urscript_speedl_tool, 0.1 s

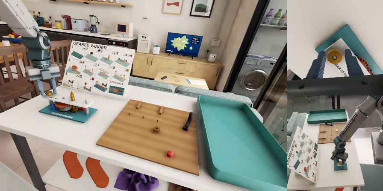R -407 321 576, 0 100 0, 73 0 68, 37. Camera 406, 4 46 89, 100 -10 0

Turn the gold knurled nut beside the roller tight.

speedl(in_tool([0.000, 0.000, 0.000, 0.01, 0.00, -2.11]), a=5)
rq_move(170)
